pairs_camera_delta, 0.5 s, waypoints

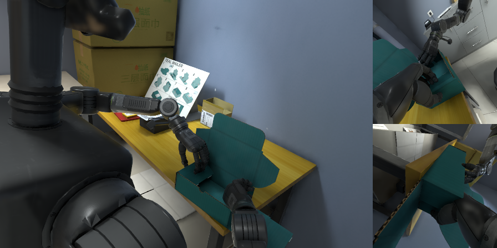R 191 225 729, 66 7 74, -68 -35 64, 0, tips 14 43 123, 22 55 126, 6 53 126, -11 43 119, -28 49 109. L 20 153 803, 7 96 28, -72 -14 68, 30, tips 15 -23 124, 21 -67 125, 4 -69 124, -13 -66 122, -28 -68 109. Base. Camera 549, 10 -90 -43

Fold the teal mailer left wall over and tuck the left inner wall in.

R: position x=+0 y=+8 z=+4 rotation rx=+0.9 ry=+0.6 rz=-1.1 thumb thumb_x=+5 thumb_y=+33 thumb_z=-20 index index_x=-3 index_y=-22 index_z=-11 middle middle_x=-2 middle_y=-11 middle_z=-7 ring ring_x=+0 ring_y=+0 ring_z=+0 little little_x=+0 little_y=+1 little_z=+0 | L: position x=+1 y=+12 z=+13 rotation rx=+9.6 ry=+1.4 rz=-1.6 grip=+1 thumb thumb_x=-1 thumb_y=+1 thumb_z=+0 index index_x=+0 index_y=-1 index_z=+1 middle middle_x=+0 middle_y=+1 middle_z=+0 ring ring_x=+0 ring_y=+2 ring_z=+0 little little_x=+0 little_y=+2 little_z=+0 | base forward=+0 left=+0 turn_left=+0.0
